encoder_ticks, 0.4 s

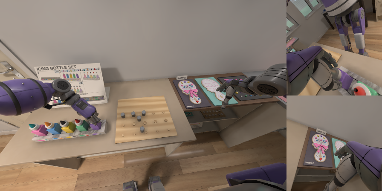R joints 110 104 -111 127 50 -64 61, 332 -450 1062, 0 0 -100, 88 -48 0, 96, tips 15 -12 123, 21 106 124, 4 106 125, -13 107 122. L joints 88 53 -108 84 126 -70 -107, 375 232 937, 0 1 -100, 55 83 0, 40, tips 15 -19 125, 24 -74 126, 6 -74 126, -10 -42 61. Torso joints 536. Base. Camera 85 -12 1429, 65 -10 -75, -15 -99 0
3302,3235,786,3493,2620,1322,2748,96,15,-12,123,21,106,124,4,106,125,-13,107,122,3044,2648,824,2999,3478,1255,833,40,15,-19,125,24,-74,126,6,-74,126,-10,-42,61,536,0,0,2048

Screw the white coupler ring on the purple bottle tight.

3301,3232,783,3490,2618,1323,2749,96,15,-12,123,21,106,124,4,106,125,-13,107,122,3082,2805,742,3208,3387,1645,1324,39,14,-19,125,24,-74,126,6,-74,126,-10,-40,65,537,0,0,2048
